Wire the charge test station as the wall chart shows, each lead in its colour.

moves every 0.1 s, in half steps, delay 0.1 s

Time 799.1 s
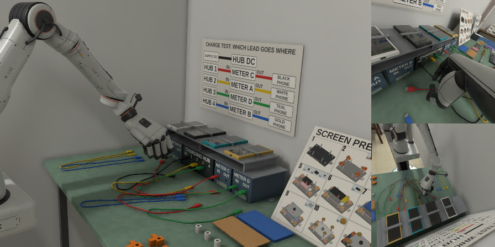C514 R477627599516595526586499449003t525549654i526585657m509561605r486557594l470556584e394501527

R487510506
hold
R499498498
hold
R507504509501492502500i500499500
R518512526499480502500
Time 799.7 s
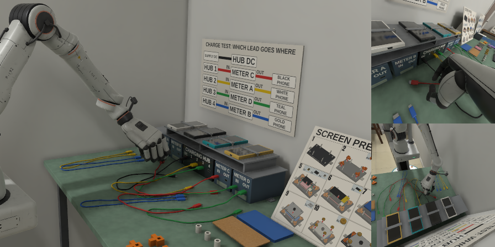C514 R475628600516595527586500449003t525549654i526585657m509561605r486557594l470556584e394501527

R522520535498472501500
R523522537500472500500
R516522527502478501500
R508520512
R502516499
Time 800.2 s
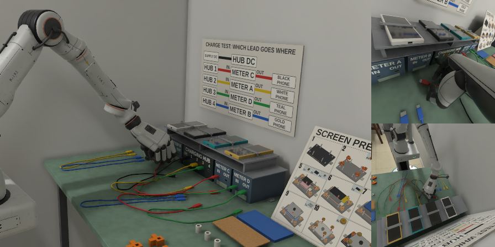C514 R480634609508596528595501469002t525549654i526584657m509561605r486557594l470556584e399505530

hold
hold
hold
Rt500502500i500498500
Rt499504500i500495500
hold
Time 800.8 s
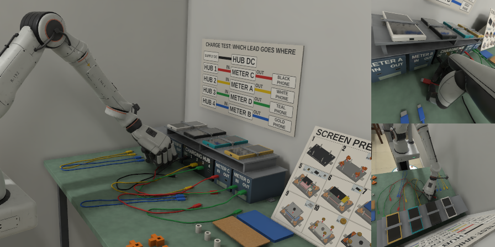C514 R480636609508595529595501470002t525550654i526584656m509561605r486557594l470556584e399506531

Rt499504500i500495500
Ri501495500
Rt500503500
Rt500503501i500495500
Rt500503501i500495500
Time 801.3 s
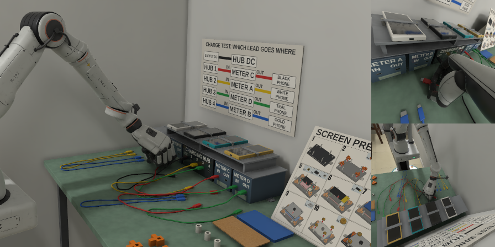C514 R480636609508595529595501470000t524555654i527576657m509561605r486557594l470556584e399506531

Rt500503501
Rt500504500i501495499
Rt500500499i500498499
R500502500t501507496i502492495m500500498r500500498l500500498
Rt502514492i503486490m500500495r500500496l500500496
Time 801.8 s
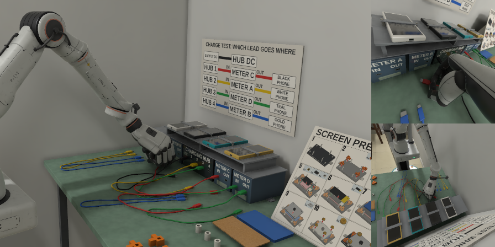C514 R480636609508595529595501470000t524556655i527574657m509561605r486557593l470556584e399506531

Rt503520490i504481488r500500496l501500496
R499498498m500500495r500500496l501501496
R499490496m500500495r500500496l501501496
R498478494r500501496
R498468494t503517490i504483488m500500496r500501496l500501497
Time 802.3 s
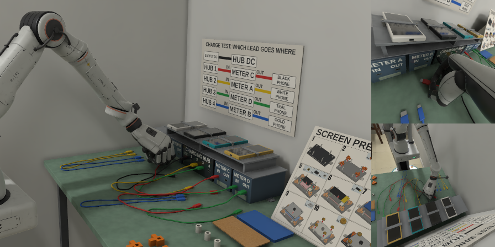C514 R480635609508595529595501470000t524557655i527574658m509562597r486557587l470557578e399506531

R498466494t502513493i503487491m500500496r500501496l500501497
R500478494t501509495i502490494m500500496r500501496l500501497
Rm500500496r499501496l500501497
R499500498m500501496r499501497
Rr499502498l500501498
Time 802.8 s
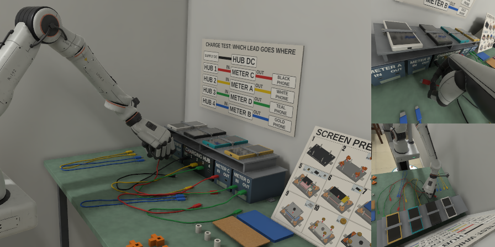C514 R480630608508595529595501470000t524557655i526574658m510562591r486559581l469559573e397503528

Rm500502498
Rr500502499
R503492495500502500500
R512476482500508500500
R519464472500514500500
R522462469500520500500
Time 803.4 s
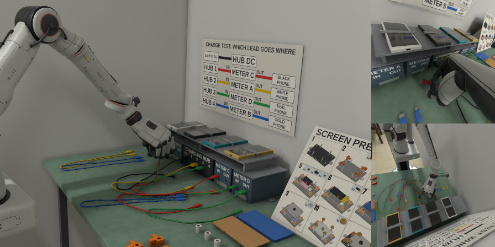C514 R482627606510595529594501466000t524557655i526574658m510564589r486561579l469559572e397502526

R523470471500526500500t501511494i502489493
R518484476500530500500t502513494i503487492
R511494480500532500500t502515492i503485490
R510498483499534498500t503517491i504484489
R512498484498534499500t502518490i503482488
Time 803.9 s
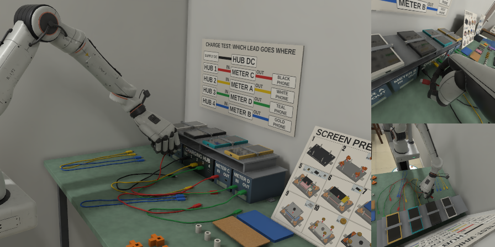C514 R486621600516595526584501445000t525557655i528574658m510564589r486561579l469559572e398502526

R510500485498534501500t502519489i503481487
R510500485500534500500
R510500485500534500500
R514500482500532500500
R518506476500528500500
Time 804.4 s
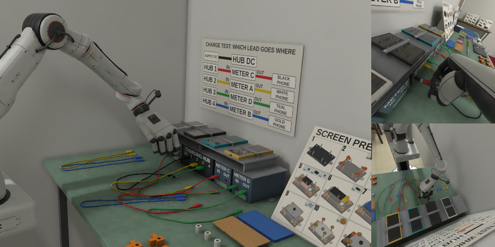C514 R490621595523595520561501421000t524557655i527574658m510564589r486561579l469559572e401508532

R525512472500524500500
R529518471500518500500
R530522475498512501500
R527518492
R522510504t502514492i503485490
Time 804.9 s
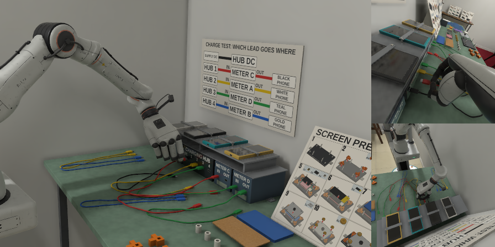C514 R497626588526595514544501410000t524557655i527574658m510564589r486561579l469559572e407514535

R511504503499500498500t502510495i502490494m500501499r499501498l500501499
Rt502509495r499501499
Ri502490494
R498498499502500499500m500499501l501499501
hold
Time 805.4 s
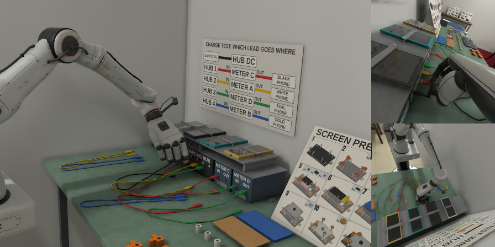C514 R500627589527595513544500410000t525557655i528574658m510565588r485561578l468560571e409517536

R499498498
hold
hold
R500498500
R501500502
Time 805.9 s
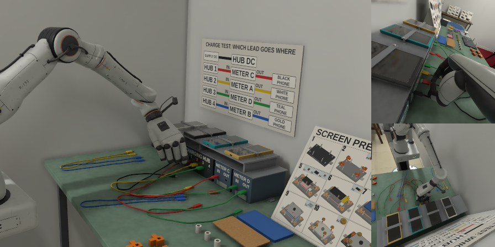C514 R500627589527595514543501410000t524557655i527574658m510564589r485561579l469559572e409517536

hold
hold
hold
hold
R500498500
R503498503
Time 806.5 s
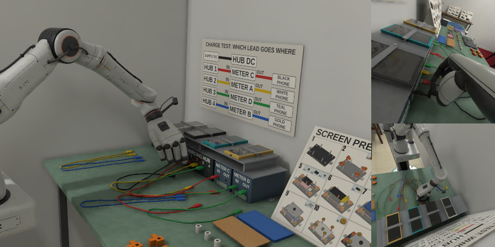C514 R500628590527595514543501410000t524557655i527574658m510564589r485561579l469559572e409517537

R507498504
hold
hold
Rt502512494i502488493
Rt502513493i503487491
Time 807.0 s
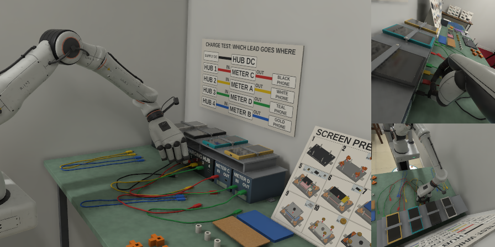C514 R501628591527595514543501410000t524557655i526574658m510564589r485561579l469559572e409518537

R502498499500498500500t503516492i504484490
R502498501t503518490i504483488
R505496503500496500500t503519489i504481487
R507496504500496500500
R507496504500496500500
hold
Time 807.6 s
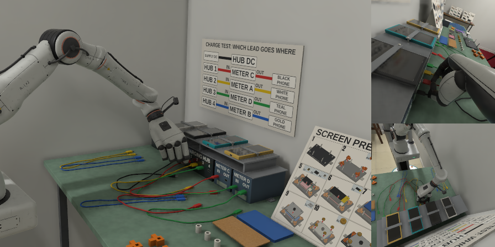C514 R501628591527595514546500411000t524557655i527574658m510564589r485561579l469559572e409518537

R507496504
hold
hold
R506496507
hold
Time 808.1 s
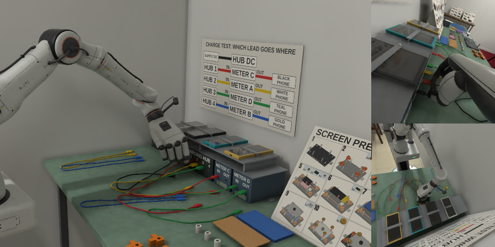C514 R501628591526595514546500411000t524557655i527574658m510564589r485561579l469559572e409518537

R508496506
hold
hold
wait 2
R510496507
R513496509
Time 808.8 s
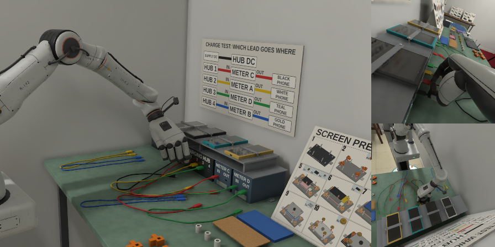C514 R502628591526595514546500411000t524557655i527574658m510564589r485561579l469559572e409518537

hold
hold
hold
R501496498t503516491i503484489m500500502r500499501l501499501
R498498494t501506495i501494494m499499507r500498506l501498505
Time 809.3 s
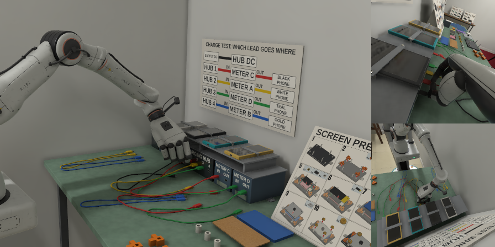C514 R502627592527595514546500411000t524557655i527574658m510564589r485561579l469559572e410519538

R498498494t500495499i499507498m499497511r501497511l502497510
Rt500491500i498511499m500499508r501497511l501498507
R495500495501504498500t500490501i498512500m500500505r500499503l500499503
R491502496501508498500i499507501m500500503r500500503l500500502
R491502498499508498500t500498500i500502500m500500503r500500503
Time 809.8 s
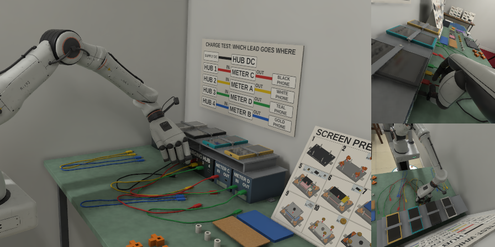C514 R502628591528595514545500411004t524548655i525586656m509562600r486558590l469556580e410518537

Rm500500503r500500503l501500502
Ri500499500m500500503r500500502l500500502
Rm500500503
Rl500499502
hold
R488488495500502500500t500501500
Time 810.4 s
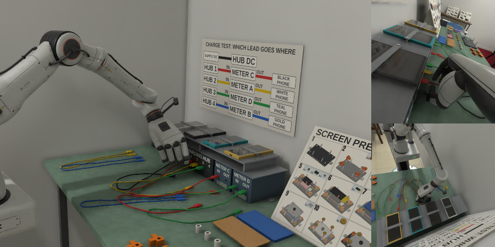C514 R501628591529595513542500409005t524547654i525586656m509561605r486558594l469555584e409519538

R466470491501506502500t501506498i501495498m500500498r500500498l501501498
R444464487502514499500t500501500i500499500m500500501r500499500l501500500
R431474484500522500500t501506498i501494498m500500498r500500498l501501498
R425488484499526502500t500499501i500500501m499501502r500500501l500500501
R425494484499530502500t500502499i500497499m500501499r500500499l500500499
